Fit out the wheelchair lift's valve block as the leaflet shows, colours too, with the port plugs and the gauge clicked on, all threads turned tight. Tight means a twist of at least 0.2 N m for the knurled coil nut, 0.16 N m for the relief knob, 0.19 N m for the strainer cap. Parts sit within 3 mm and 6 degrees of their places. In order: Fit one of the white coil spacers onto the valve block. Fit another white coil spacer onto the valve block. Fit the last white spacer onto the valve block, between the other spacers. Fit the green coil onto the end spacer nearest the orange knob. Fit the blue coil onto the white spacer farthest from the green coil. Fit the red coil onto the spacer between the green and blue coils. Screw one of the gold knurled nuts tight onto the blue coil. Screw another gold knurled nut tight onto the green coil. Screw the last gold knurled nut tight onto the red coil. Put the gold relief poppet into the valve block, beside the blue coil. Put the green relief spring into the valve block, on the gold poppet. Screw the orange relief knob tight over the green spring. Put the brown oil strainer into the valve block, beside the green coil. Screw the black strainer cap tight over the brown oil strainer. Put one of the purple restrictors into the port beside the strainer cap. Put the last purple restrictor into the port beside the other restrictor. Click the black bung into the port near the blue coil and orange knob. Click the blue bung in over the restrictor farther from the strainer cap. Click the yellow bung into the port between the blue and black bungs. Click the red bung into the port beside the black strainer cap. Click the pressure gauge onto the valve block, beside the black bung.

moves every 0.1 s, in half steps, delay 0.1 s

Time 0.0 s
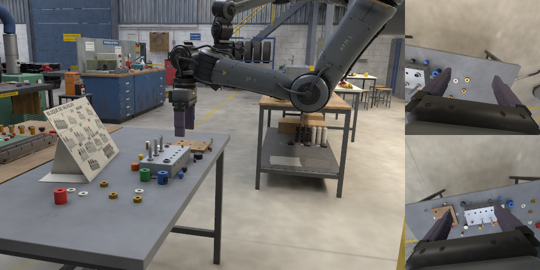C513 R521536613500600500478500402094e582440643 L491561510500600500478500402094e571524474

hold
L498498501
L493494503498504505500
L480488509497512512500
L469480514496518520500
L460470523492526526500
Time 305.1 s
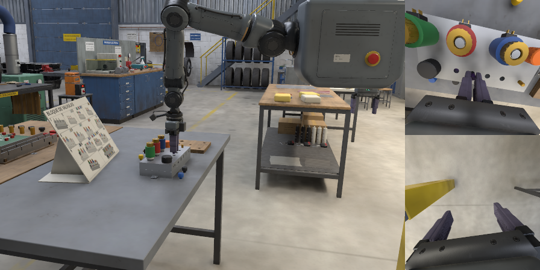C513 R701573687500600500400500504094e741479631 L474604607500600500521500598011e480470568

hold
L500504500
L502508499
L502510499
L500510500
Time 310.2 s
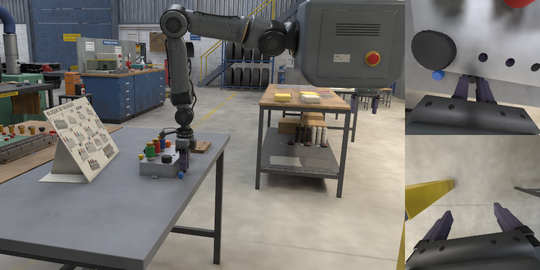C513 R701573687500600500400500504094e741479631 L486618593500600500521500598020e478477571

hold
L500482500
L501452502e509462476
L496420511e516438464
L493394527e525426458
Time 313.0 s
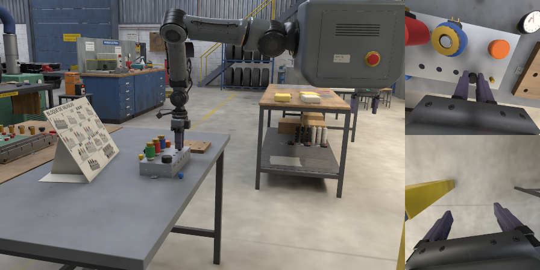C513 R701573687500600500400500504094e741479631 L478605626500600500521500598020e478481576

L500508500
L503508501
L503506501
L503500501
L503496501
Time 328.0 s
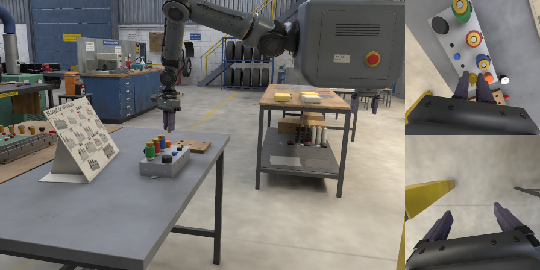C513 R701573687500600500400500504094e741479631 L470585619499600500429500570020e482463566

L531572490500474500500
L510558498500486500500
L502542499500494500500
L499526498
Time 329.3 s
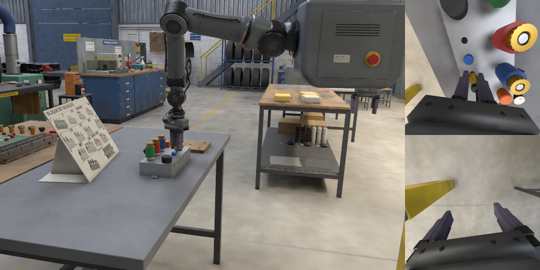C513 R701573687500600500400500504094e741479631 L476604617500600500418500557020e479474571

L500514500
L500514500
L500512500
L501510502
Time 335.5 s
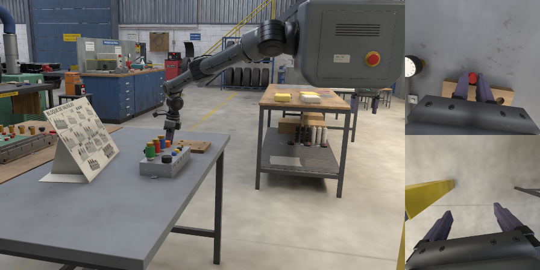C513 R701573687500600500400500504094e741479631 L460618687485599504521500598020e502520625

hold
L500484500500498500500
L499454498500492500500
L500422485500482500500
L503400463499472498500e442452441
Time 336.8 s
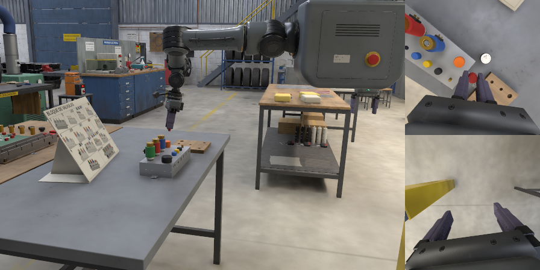C513 R701573687500600500400500504094e741479631 L465588646484599495469499595020e478490583

L522496365499464498500e512410426
L520500366499462498500e518422434
L520514374501464497500e520438447
L518532386499466498500
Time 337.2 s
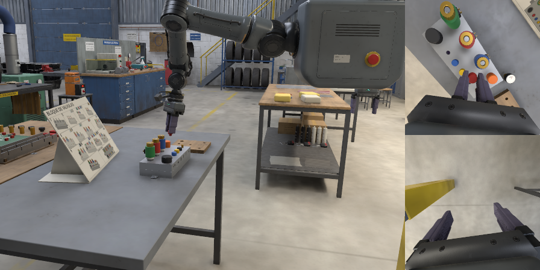C513 R701573687500600500400500504094e741479631 L469587617486599491444500583020e480469567

L514546415500472500500
L507554453500480500500
L502552481500488500500
L500540496
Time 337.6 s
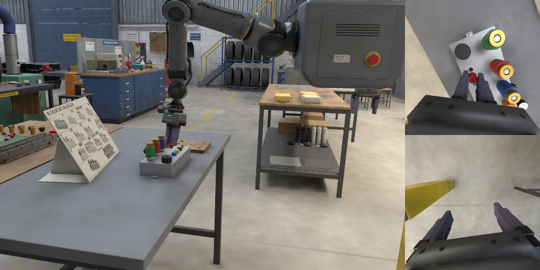C513 R701573687500600500400500504094e741479631 L472596598489599489428500569020e481466564

L499526498
hold
L500502500
hold
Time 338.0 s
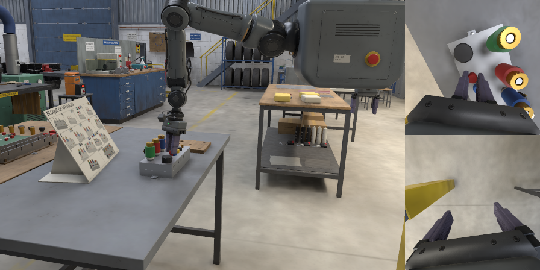C513 R701573687500600500400500504094e741479631 L472602597489599488426500567020e480470566

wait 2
L501504502
L501510502
L500512500
L500514500
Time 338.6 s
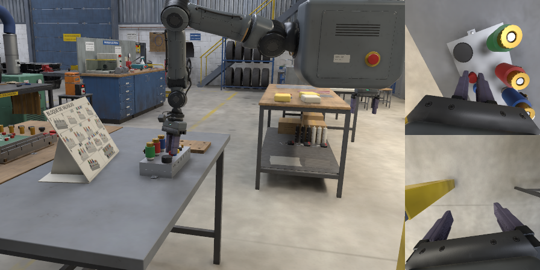C513 R701573687500600500400500504094e741479631 L472603598489599488426500567020e480471567

L500514500
L501514502
L501512502
L501510502
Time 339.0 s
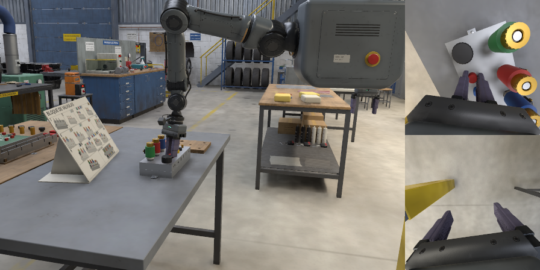C513 R701573687500600500400500504094e741479631 L472606597489599488426500567020e479473568

hold
hold
L502502504
L502496504
hold
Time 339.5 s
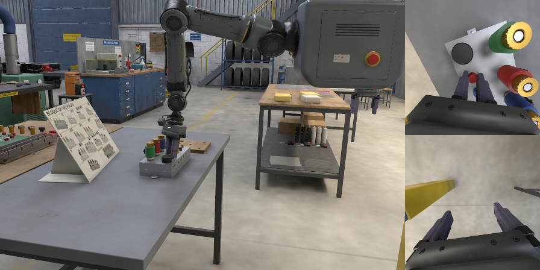C513 R701573687500600500400500504094e741479631 L472606597489599488426500567020e479473568

hold
hold
L500500500
hold
hold
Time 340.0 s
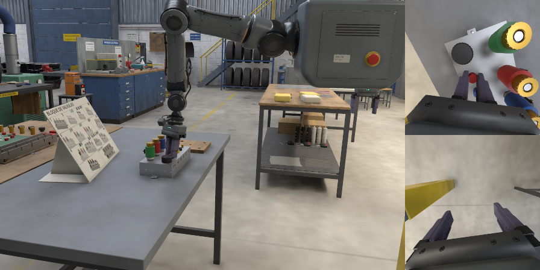C513 R701573687500600500400500504094e741479631 L472606597489599488426500567020e479473568

hold
L501500502500500500533
hold
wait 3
L500500500
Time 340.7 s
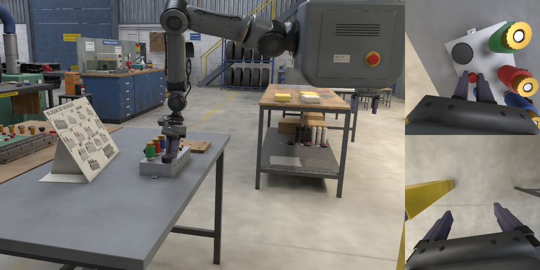C513 R701573687500600500400500504094e741479631 L472606597489599488426500567027e479473568

hold
hold
L500498500
L500476500
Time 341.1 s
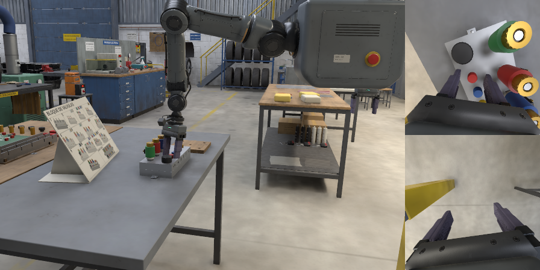C513 R701573687500600500400500504094e741479631 L472606597489599488426500567053e479473568

L501446502
L497426508502508499500
L493420519501518497500
L484432547502532495500
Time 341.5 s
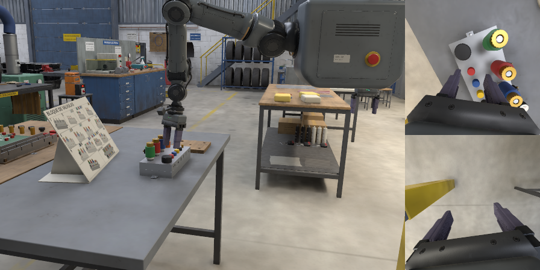C513 R701573687500600500400500504094e741479631 L471594599489599490429499571053e481465564

L471452581504544494500
L462474605504550494500
L461490617504552494500
L460500619504554494500
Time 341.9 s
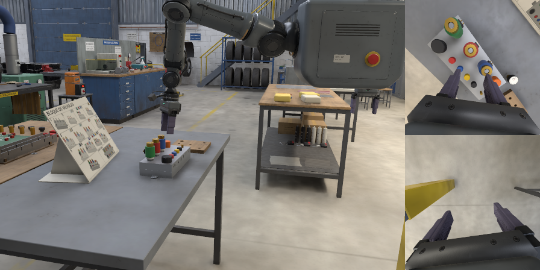C513 R701573687500600500400500504094e741479631 L466585614490599495452500588053e482464565

L460506619502556495500
L459516618502556495500
L460530615501554493500
L467554596499552494500
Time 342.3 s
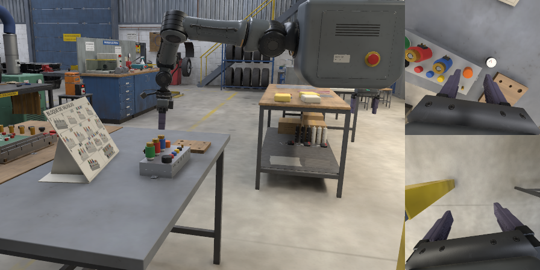C513 R701573687500600500400500504094e741479631 L456587644495600500497500600053e478481578

L477574574499550494500
L486576546498542496500
L494566520500528500500
L496550506501514502500
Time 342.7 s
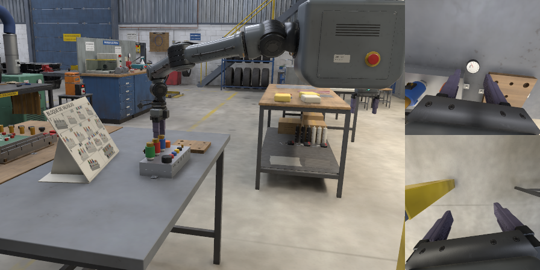C513 R701573687500600500400500504094e741479631 L452602658501600500530500595053e482507595

L496536502
L496520502
L498508501
hold
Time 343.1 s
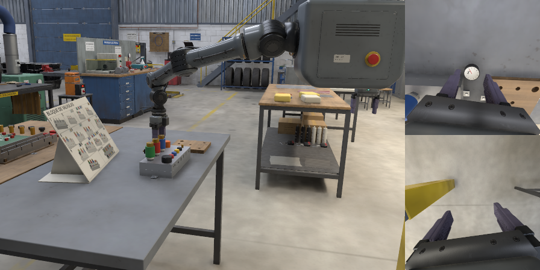C513 R701573687500600500400500504094e741479631 L452608658500600500534500594053e484512598

hold
hold
L497516499
L497532497
L499532498
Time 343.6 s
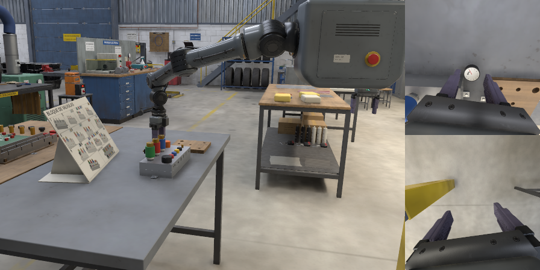C513 R701573687500600500400500504094e741479631 L452609658500600500534500594053e484513599

L500522500
L498512501
hold
hold
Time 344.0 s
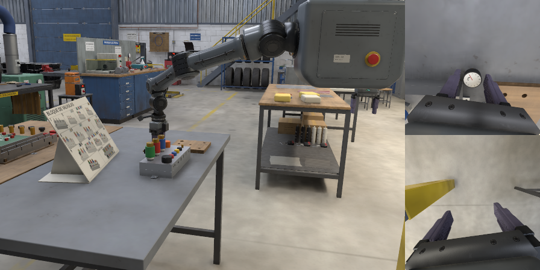C513 R701573687500600500400500504094e741479631 L452615658500600500534500594053e486516601

L500500500
hold
hold
L500500500500500500474
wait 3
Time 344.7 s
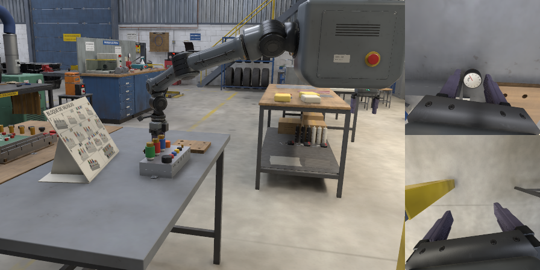C513 R701573687500600500400500504094e741479631 L451615658500600500534500594050e486516601

hold
hold
L500496500
L500470500
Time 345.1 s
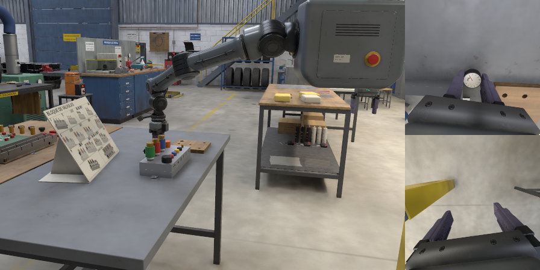C513 R701573687500600500400500504094e741479631 L452615658500600500534500594038e486516601

L500440500500496500500
L503420497500472500500
L513416490499444498500
L528430480499424498500
